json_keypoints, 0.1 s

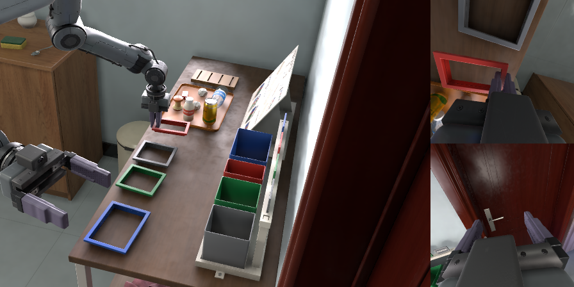R 438 -246 1286, 100 0 -4, 0 -100 0, 94. L 82 551 836, 0 0 -100, -95 -31 0, 10. Base. Camera 815 -651 1797, -30 75 -59, 90 44 9
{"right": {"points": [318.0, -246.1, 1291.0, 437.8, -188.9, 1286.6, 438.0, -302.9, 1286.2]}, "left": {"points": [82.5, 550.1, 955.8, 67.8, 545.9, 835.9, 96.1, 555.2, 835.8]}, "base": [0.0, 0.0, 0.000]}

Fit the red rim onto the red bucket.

{"right": {"points": [318.0, -246.3, 1291.0, 437.9, -189.1, 1286.6, 438.1, -303.1, 1286.3]}, "left": {"points": [112.0, 523.7, 971.8, 102.8, 520.7, 851.8, 122.0, 526.9, 851.9]}, "base": [0.0, 0.1, 0.000]}
